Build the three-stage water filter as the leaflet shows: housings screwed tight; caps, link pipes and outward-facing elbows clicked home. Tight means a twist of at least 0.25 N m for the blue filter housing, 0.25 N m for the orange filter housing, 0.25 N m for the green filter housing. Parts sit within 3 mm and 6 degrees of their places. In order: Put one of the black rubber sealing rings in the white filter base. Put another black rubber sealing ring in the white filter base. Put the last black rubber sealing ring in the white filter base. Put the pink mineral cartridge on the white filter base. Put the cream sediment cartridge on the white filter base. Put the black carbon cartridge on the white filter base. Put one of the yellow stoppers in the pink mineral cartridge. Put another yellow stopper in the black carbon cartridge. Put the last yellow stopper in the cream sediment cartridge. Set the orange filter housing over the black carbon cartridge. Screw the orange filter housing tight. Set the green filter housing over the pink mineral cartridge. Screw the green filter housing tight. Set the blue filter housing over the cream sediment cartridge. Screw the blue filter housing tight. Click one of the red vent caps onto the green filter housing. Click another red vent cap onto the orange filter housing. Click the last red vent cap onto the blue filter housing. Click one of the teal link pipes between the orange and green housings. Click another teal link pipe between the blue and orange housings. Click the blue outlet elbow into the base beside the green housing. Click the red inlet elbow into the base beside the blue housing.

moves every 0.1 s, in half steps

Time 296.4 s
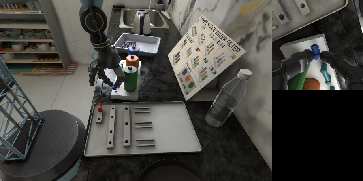C544 R474613378515599501410514542010t500481675i530601674m500514678r470597676e453429384

Ri500496502r500499500
hold
R500502500501500498500t500510497i500499500m500485494r500501499
R501506498t500516494m500476489r500502499
R501510498t500518493i500499500m500472487r500501500
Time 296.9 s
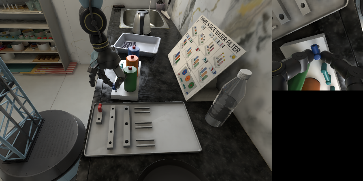C544 R474613378516599501410514542009t500482675i530598675m500514678r470597675e453429383

R501510498i500498501r500499500
R499508502i500497501r500497501
R497504500
R494502501i500498501
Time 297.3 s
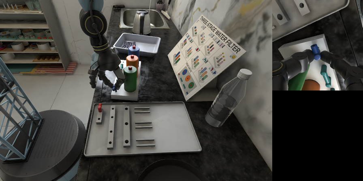C544 R474615378516599501410514542008t500482675i530596676m500514678r470595676e454431383

R493502499502500501500
R496502502501500506500
R503504500501502514500
R511504499502500523500
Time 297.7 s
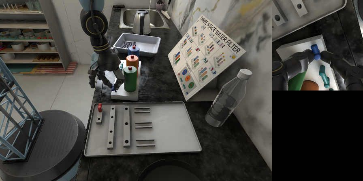C544 R473615378512599501410511543008t500482675i530595676m500514678r470595676e454431381

R514506496503500528500
R513506497502500525500
R508506499502500517500
R506504502501500508500
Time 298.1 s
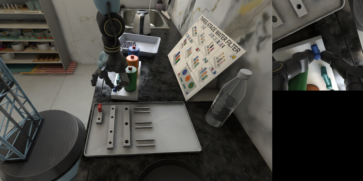C544 R475616377497600503410496542008t500482675i530595676m500514678r470595676e453433369

hold
hold
hold
hold
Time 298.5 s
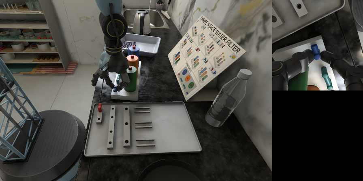C544 R476616377495600503410495543008t500482675i530595676m500514678r470595676e453434367

R500504500500496500500
R500510500500494500500
R500512500500494500500
R500512500
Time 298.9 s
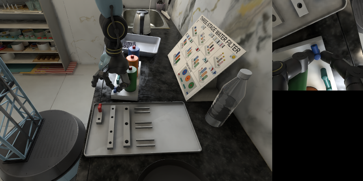C544 R476618377495600503408494540008t500482675i530595676m500514678r470595676e454435367

R500510500
R500512500
R500514500
R500516500
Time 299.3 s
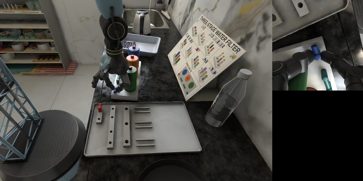C544 R476618377495600503408495539008t500483675i530595676m500514678r470595676e454436368

hold
hold
R497514500
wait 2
R498508499t500512495i500499500m500478490r500499501
R498504499t500508497m500483493
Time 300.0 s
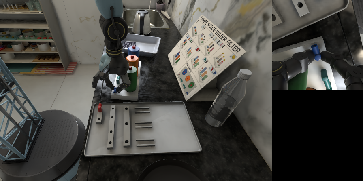C544 R476618377495600503408495539008t500483675i530594677m500515678r470595676e454436368

R498498499t500506498m500486495
R498494499t500505499m500489496r500499500
R500490500t500504499m500491497
R500488500t500504499i500501500m500492497r500501499
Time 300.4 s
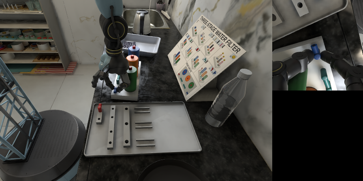C544 R476617378495600503408495539011t500481676i530594676m500515678r470594677e454435367

R500488500t500504498i500503499m500493497r500503498
Ri500506498m500494497r500506497
Rt500503499i500507497r500507497
Ri500507496m500495498r500507497
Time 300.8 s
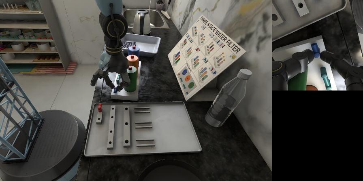C544 R476616378495600503408495539010t500481675i530600674m500515678r470600674e453434367

Ri500506496r500506497
Rt500501499i500501499m500498499r500501499
R500496500t500501500i500497502m500500501r500497502
R500492500t500499500m500501500r500496502
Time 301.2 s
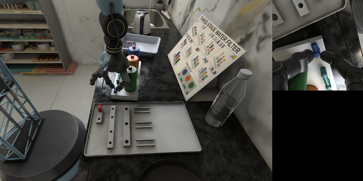C544 R476616378495600503408495539011t500481675i530602673m500516679r470602673e453434367

R500488500
R498492499t500498500i500500501m500502499r500500499
R500496500t500494500i500512493m500506500r500513493
Rt500492500i500515490m500509500r500519488
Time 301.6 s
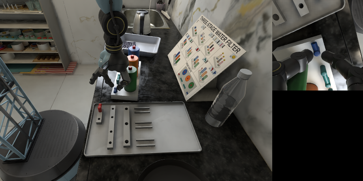C544 R476614377495600503408495539017t500478675i530606671m500519678r470607670e452432367

Rt500494500r500519488
Ri500512491r500512490
R498498499i500511492r500508494
R498484499500506500500t500496500i500508493m500504500
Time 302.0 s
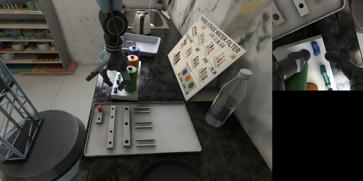C544 R476614377495600503408495539028t500474676i530620661m500524678r470622659e452432367

R498468499500514500500t500494500i500504496m500506500r500503498
R500454497496538502500i500503497
R497452495496562505500
R496452492495582506500i500505496
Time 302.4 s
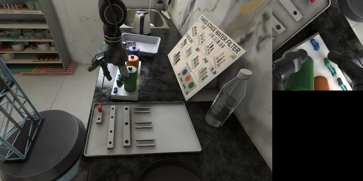C544 R475606377495600502421495561038t500468676i530621660m500530678r470624658e449425369

R493454486495592509500i500505496
R493456484497596510500i500503497r500501499
R493462481497598510500e484472507
R489466478498598512500e486476501
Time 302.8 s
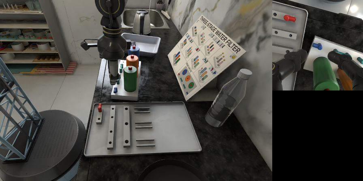C544 R474598374491599504476494597039t500468676i530623658m500530678r470624658e445418370

R489468478501596511500e484478492
R488472474504596511500e482482475
R485478472505596509500
R484482469508596509500
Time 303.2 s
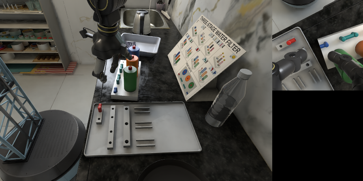C544 R471591369489598514551493586039t500468676i530622659m500530678r470623658e442414367

R484488469509596508500i500504496r500502498
R483500468511596506500
R481510469509596505500
R482516472510592503500
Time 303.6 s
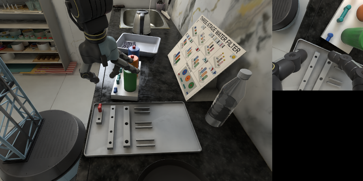C544 R468591363497597524590493542039t500468676i530622659m500530678r470623659e437413354

R484520476510586500500e468514406
R485520480508572499500
R489516485507556498500
R492514491505546497500
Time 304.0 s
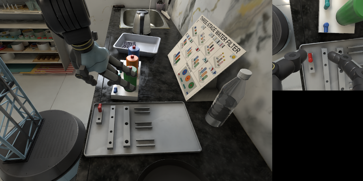C544 R466595359511596527599492487039t500468676i530622659m500530678r470623659e431416337

R492514491505544497500
R492514491504542498500
R494514492504538498500
R493514496504534498500
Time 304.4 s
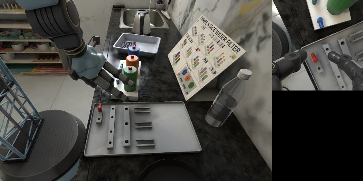C544 R465598358519595525591492459039t500468676i530622659m500530678r470623659e421422318

R494514495505532497500
R495512493504534495500
R495512493503534497500e431568404
R492516494503540497500e435576412
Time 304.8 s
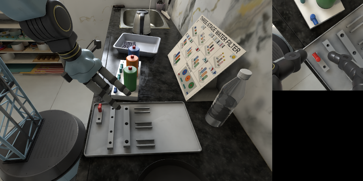C544 R464600356526594522579492439039t500468676i530622659m500530678r470623659e408434298

R492524494504552495500e432594413
R491530492504564493500e431608411
R492530488505568491500e447606435
R492532491503570490500e472592456
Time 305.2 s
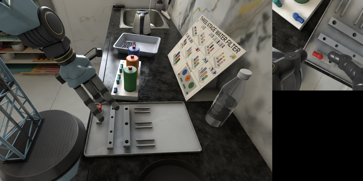C544 R463606354537592511545492411039t500468676i530622659m500530678r470623659e396452283

R491536492502568491500e484596469
R491536492499560492500e488602474
R491534492499546494500e482598478
R495522496498526496500e492562488
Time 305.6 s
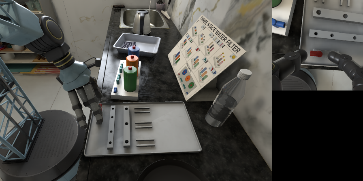C544 R462612352542591496508492401039t500468676i530622659m500530678r470623659e393471278

R498508499498510499500
hold
R499500502500500500500
hold
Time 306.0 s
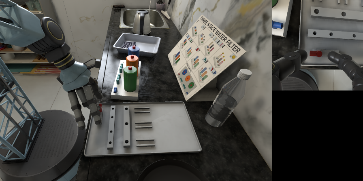C544 R461612352543590495506492401039t500468676i530622659m500530678r470623659e393474277

R500510500
R503526503
R503538503
R502538504
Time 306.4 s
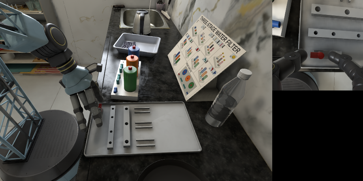C544 R462617352542590495506492401039t500468676i530622659m500530678r470623659e394478277

R499526502
R499512502
hold
hold
Rt500501500i500503498m500498500r500502498
